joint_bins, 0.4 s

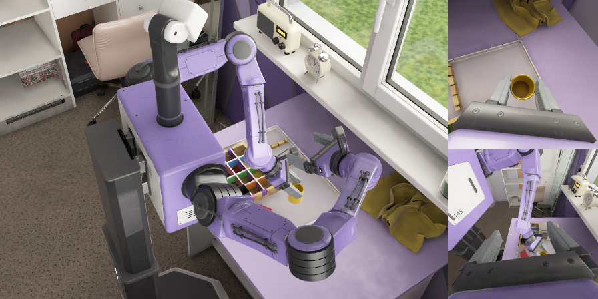R joints 155 66 23 120 20 -72 98, 382 -139 1185, -20 91 -37, 96 26 11, 94. L joints 109 -6 34 110 9 51 122, 460 -38 859, 60 -31 -74, -46 -89 0, 49. Torso joints 818. Base. Camera -276 -964 2276, 31 61 -73, 90 -44 1

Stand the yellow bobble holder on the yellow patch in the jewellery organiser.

128 128 128 128 128 128 128 255 137 175 104 172 66 140 143 107 128 128 128 128
